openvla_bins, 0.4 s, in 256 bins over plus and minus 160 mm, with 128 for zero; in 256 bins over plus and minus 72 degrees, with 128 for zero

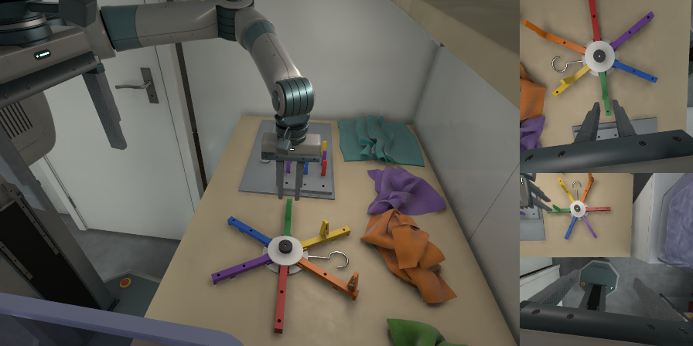R -246 -9 402, 2 79 62, -32 59 -74, 128. L 74 53 737, 3 79 62, -99 -6 12, 30. Base. Camera 592, -3 -79 -62

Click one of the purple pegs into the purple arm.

128 128 128 128 128 128 255 135 77 192 128 129 129 60 128 128 128
